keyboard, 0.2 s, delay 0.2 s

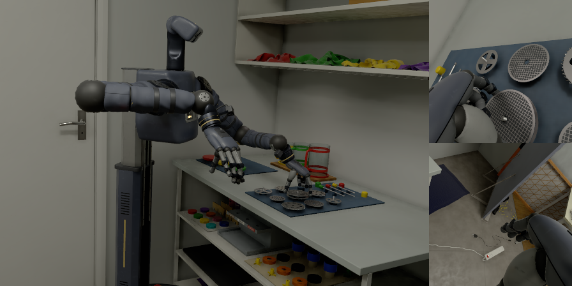R 50 325 1251, 0 100 0, 68 0 -73, 96, tips 15 -12 123, 21 106 124, 4 106 125, -13 107 122, -28 104 102. L 379 528 1795, -1 100 0, -95 -1 30, 62, tips 15 8 124, 15 -95 125, 6 -44 71, -10 -41 63, -21 -39 57. Base. Camera 565, 1 19 98, 100 -5 0

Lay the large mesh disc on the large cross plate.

L> x2 thumb 0 1 -1 index 0 -1 -1
